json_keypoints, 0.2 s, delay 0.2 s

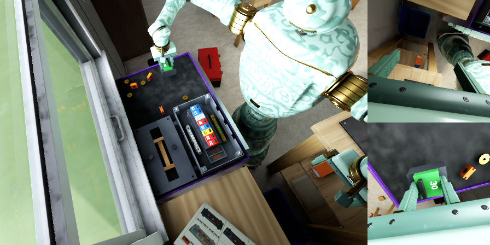R 361 -420 97, 0 0 -100, 93 -38 0, 44. L 347 367 303, -2 0 -100, -23 -97 0, 110. Base. Camera 676 194 907, -20 -35 -91, -77 63 -8
{"right": {"points": [360.2, -420.3, 217.5, 331.1, -408.3, 97.4, 389.9, -432.3, 97.6]}, "left": {"points": [349.1, 366.5, 423.0, 331.8, 303.7, 303.1, 362.3, 430.0, 303.0]}, "base": [0.0, 0.0, 0.000]}

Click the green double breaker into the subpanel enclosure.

{"right": {"points": [383.8, -317.9, 255.1, 358.9, -308.0, 135.1, 408.9, -327.1, 135.1]}, "left": {"points": [349.4, 367.3, 422.7, 332.1, 304.3, 302.8, 362.7, 430.7, 302.5]}, "base": [-0.1, 0.0, 0.000]}
